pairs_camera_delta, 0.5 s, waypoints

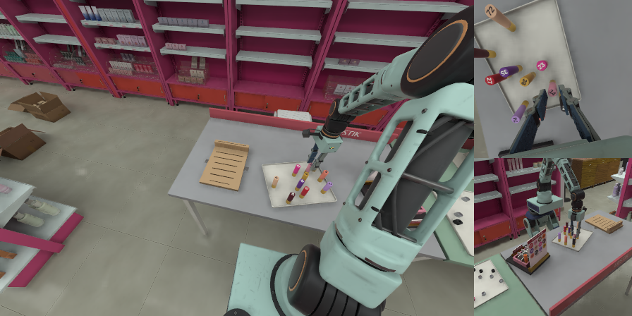R 345 23 736, 1 64 77, -6 -77 64, 31. Base. Camera 672, 0 -64 -77

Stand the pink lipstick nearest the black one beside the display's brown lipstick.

position x=+0 y=+6 z=+7 rotation rx=+0.1 ry=+0.1 rz=+0.0 grip=-31
